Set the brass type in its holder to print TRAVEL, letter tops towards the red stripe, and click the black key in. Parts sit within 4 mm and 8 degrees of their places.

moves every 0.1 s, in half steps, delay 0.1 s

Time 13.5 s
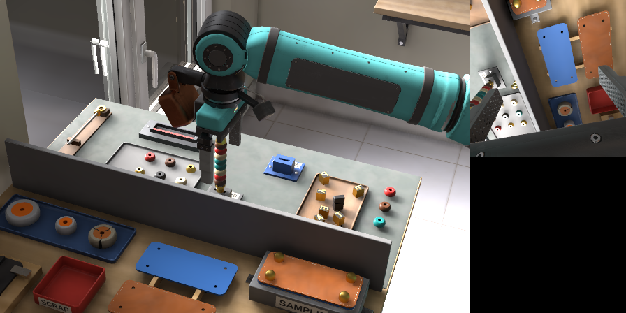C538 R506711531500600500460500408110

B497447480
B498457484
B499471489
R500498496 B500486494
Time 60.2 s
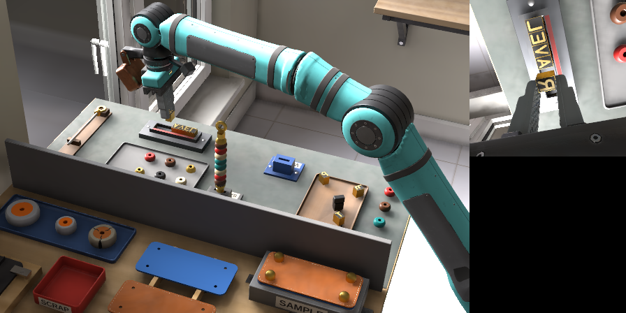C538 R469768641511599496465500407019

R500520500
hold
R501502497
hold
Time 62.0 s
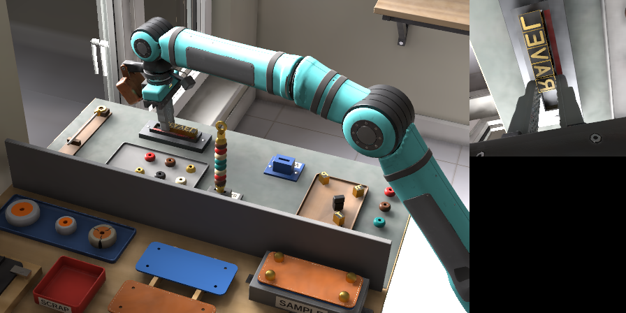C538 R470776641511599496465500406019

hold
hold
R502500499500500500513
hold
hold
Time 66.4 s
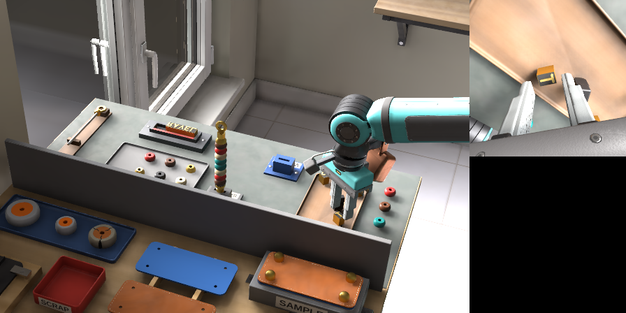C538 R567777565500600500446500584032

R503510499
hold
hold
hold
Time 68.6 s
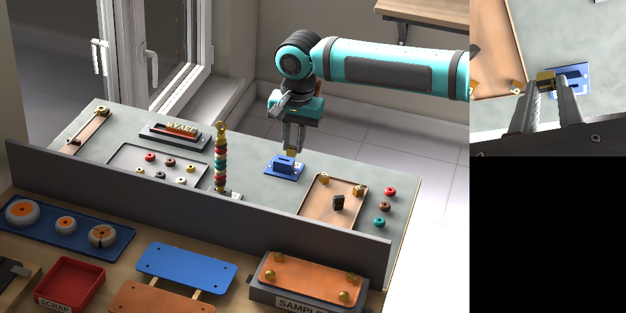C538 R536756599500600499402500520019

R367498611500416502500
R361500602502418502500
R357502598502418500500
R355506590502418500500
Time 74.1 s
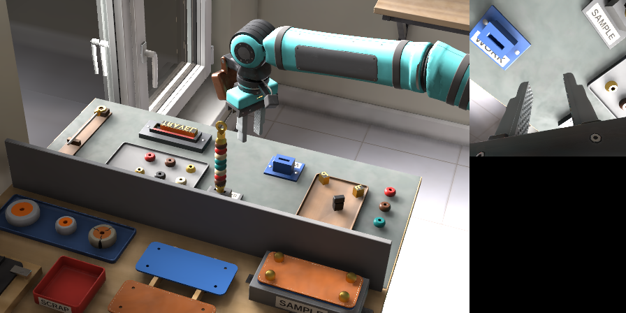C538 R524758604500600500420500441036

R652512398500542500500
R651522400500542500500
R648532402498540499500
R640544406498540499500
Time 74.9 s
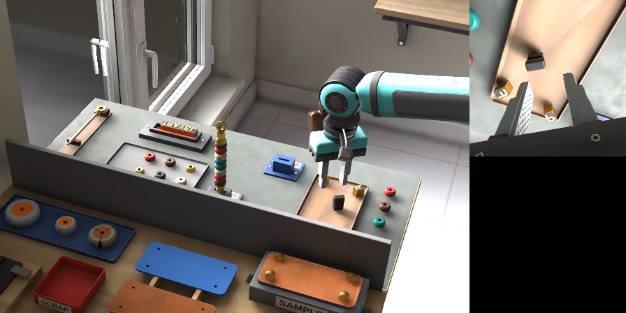C538 R565769577500600500403500477036

hold
hold
hold
hold
R502512498
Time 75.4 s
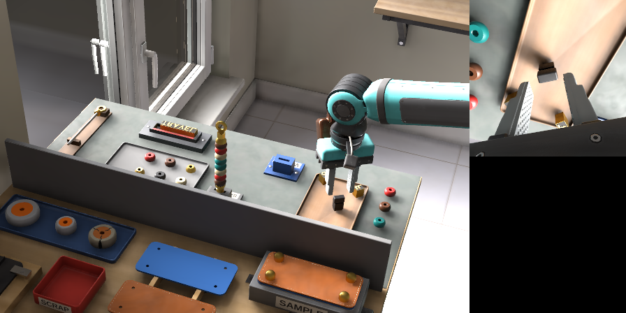C538 R567770576500600500402500479036

R502528500
R502534500
R500532500
hold
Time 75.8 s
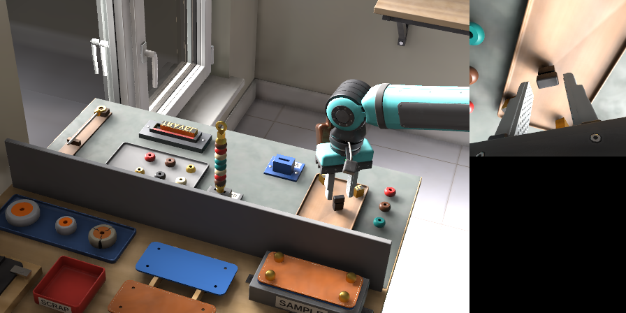C538 R567775576500600500402500479036

R500508498
hold
hold
hold
R502498498500500502476
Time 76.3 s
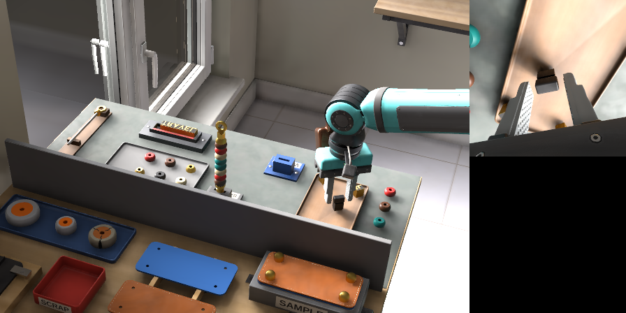C538 R567776576500600500402500479036

hold
hold
R502498500
R502486500
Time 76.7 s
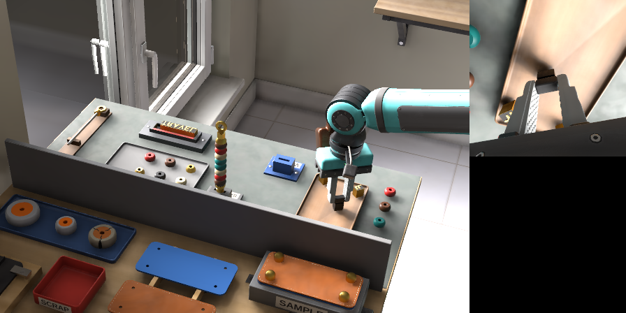C538 R567776576500600500402500479023

R502464500
R495438503500498500500
R481416512500494500500
R457414527500486500500
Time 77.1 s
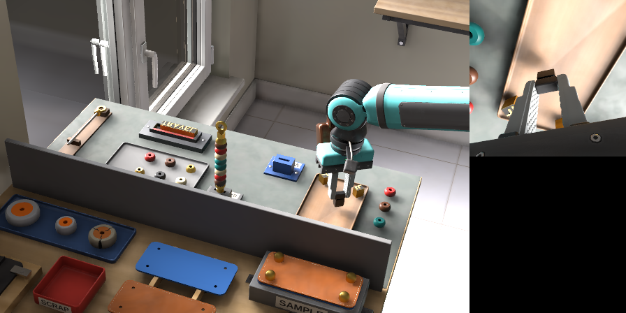C538 R566770576500600500402499478023

R425422549500478500500
R399436566500470500500
R380448578500466500500
R371460586500464500500
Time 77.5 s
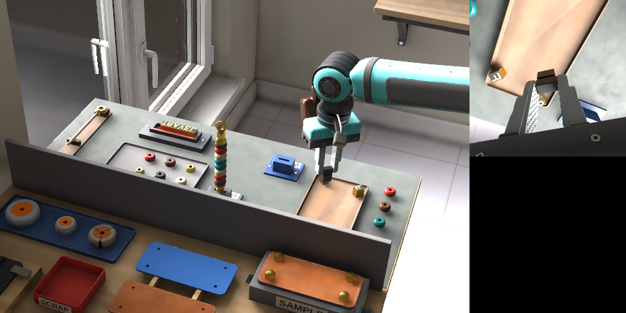C538 R554758584500600500406500466023

R365470589500464500500
R363478590500462500500
R363486590502462501500
R361492589502462501500
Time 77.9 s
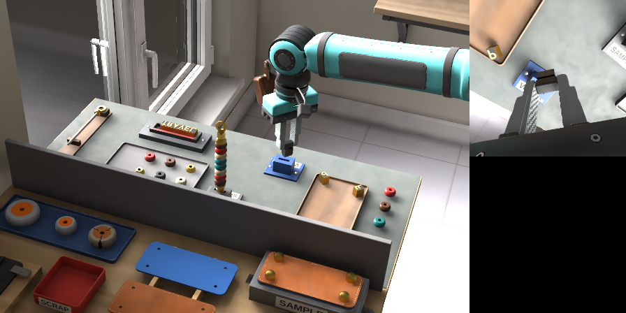C538 R533753598501600499415500448023

R363496590502464501500
R362498590500464500500
R362502591499462502500
R362504591500462503500
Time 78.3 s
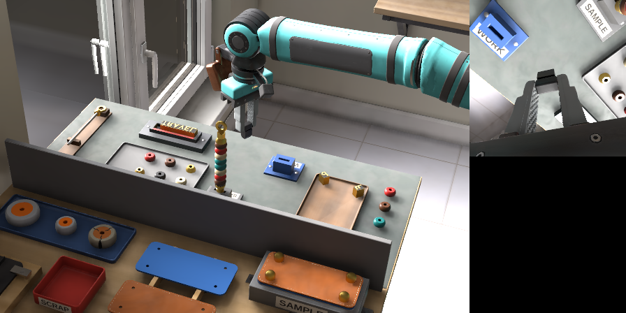C538 R510753613501600500427500431023

R362510591501462501500
R362516589501464501500
R364524589500462500500
R367534586500464500500
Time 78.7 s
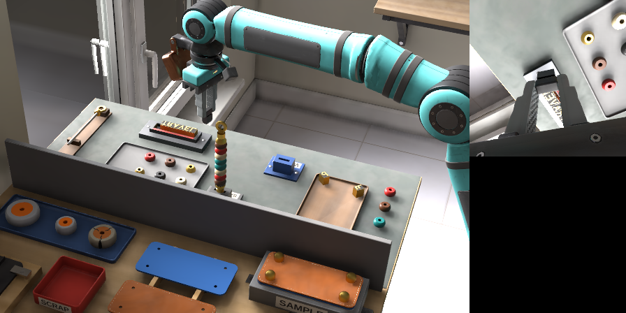C538 R488754627500600500443500418023

R374544582501464502500
R392550569501468502500
R419550553501476502500
R450540534501484502500
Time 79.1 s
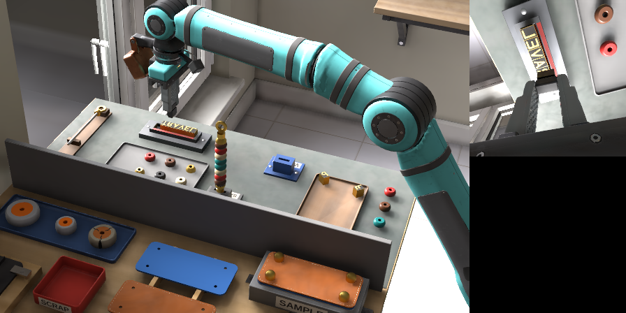C538 R468762640500600500460500408023

R475526517
R490514506
hold
hold
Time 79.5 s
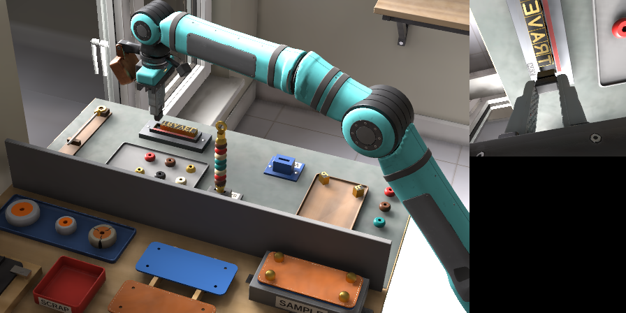C538 R463766643500600500465500406023

hold
hold
hold
R501500497
R502504499
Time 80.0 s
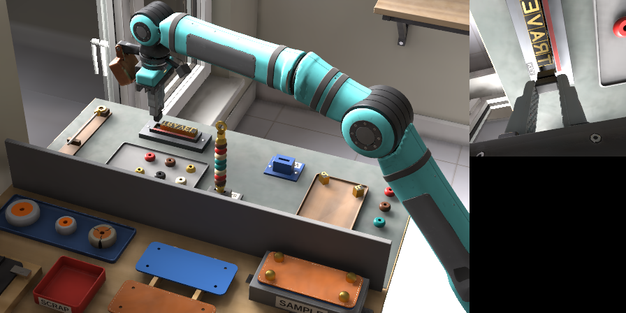C538 R463767644500600500465500406023

R504508499
R504510499
R501510497
R501510497
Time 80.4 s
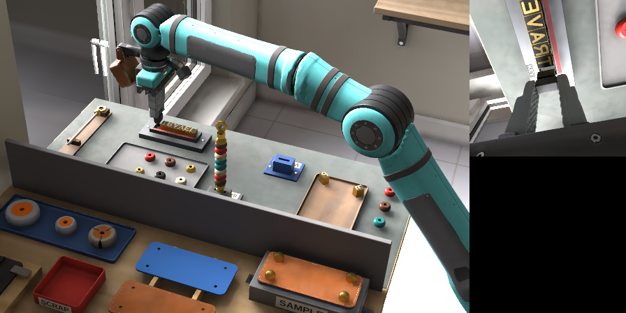C538 R463769644500600500465500406023

R501510497
R502510499
R502510499
R502510499
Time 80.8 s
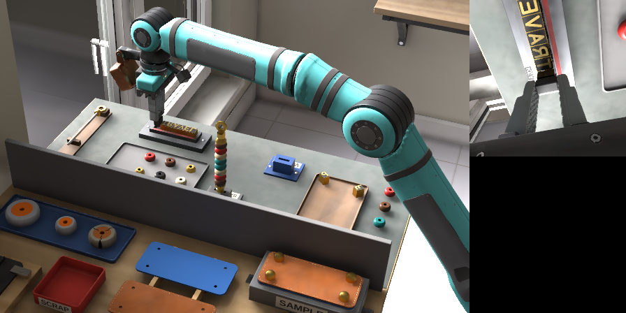C538 R463771643500600500465500406023

R502512499
R501512497
R501512497
R502510499
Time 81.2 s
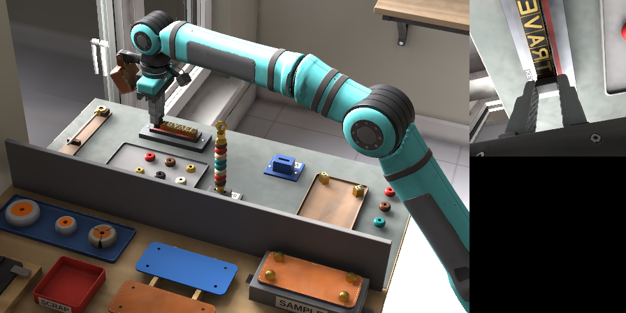C538 R463773643500600500465500406023

R502510499
R502514499
hold
R502514499
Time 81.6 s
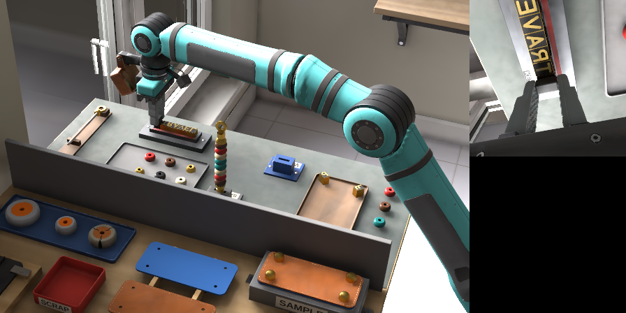C538 R463774643499600500465500406023

hold
hold
R502504499
R502498499
R502494499
R502492499
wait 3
R502496499
hold
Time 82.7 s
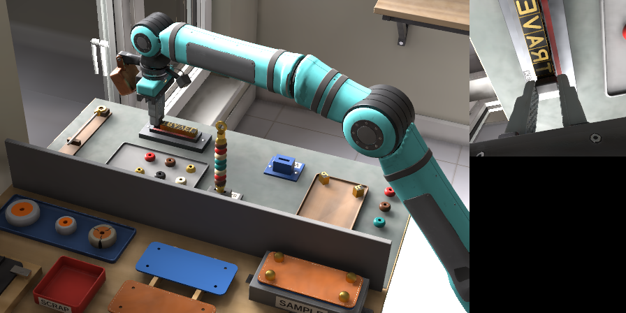C538 R463774643500600500465500406023

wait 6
R502498499500500500522
hold
hold
hold
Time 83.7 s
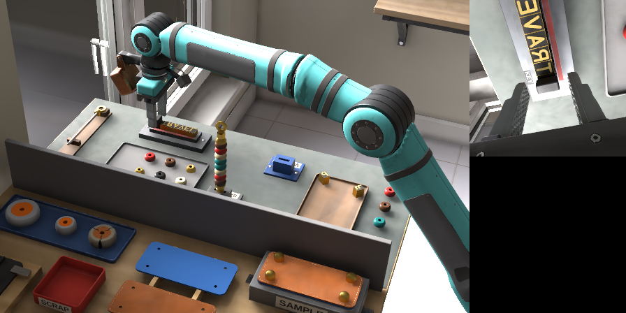C538 R463774644500600500465500406045

R501494497
R501484497
R503472497
R507454495
R514440493
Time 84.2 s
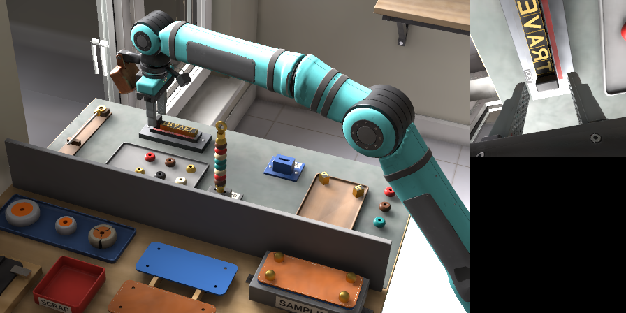C538 R463771643500600500465500406045

R528428483
R544422475
R556420466
R561424464
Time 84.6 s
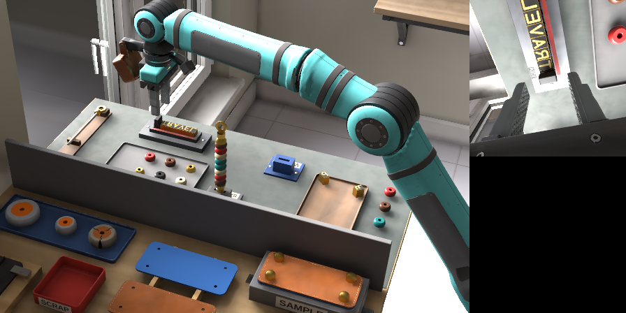C538 R467761641500600500465500406045

R552436468
R538452477
R520470486
hold
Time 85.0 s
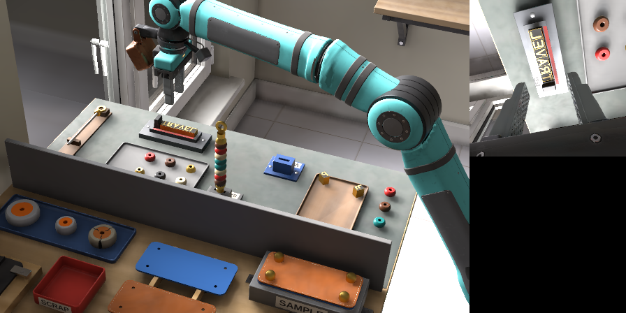C538 R475751636499600500465500406045

hold
hold
hold
hold
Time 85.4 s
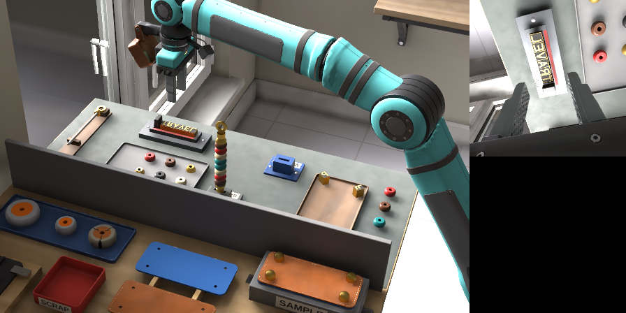C538 R476750636500600500465500406045

hold
hold
hold
hold
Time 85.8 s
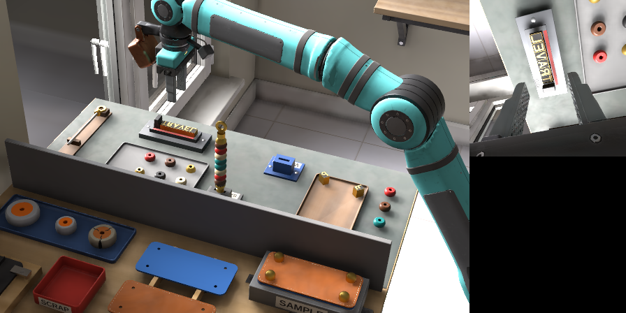C538 R476750636500600500465500406045

hold
hold
hold
hold
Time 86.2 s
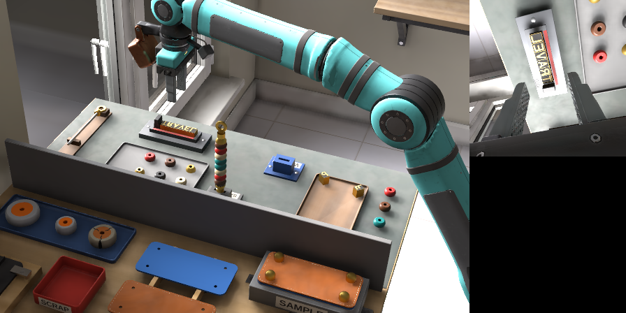C538 R476750636500600500465500406045

done
